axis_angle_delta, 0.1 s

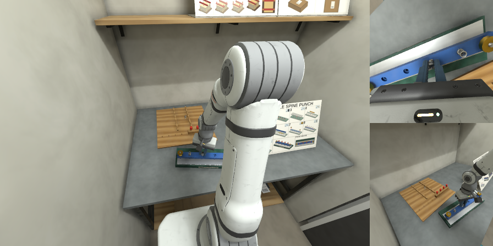R 414 -35 81, -1 0 -100, 48 88 0, 13. Base. Camera 5 136 692, 73 -13 -67, -17 -98 0

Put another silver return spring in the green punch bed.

position: 0.1 0.0 0.2; rotation: -0.18 -0.98 0.00 0.5; gripper: 0.4
base: 0.0 0.0 0.0
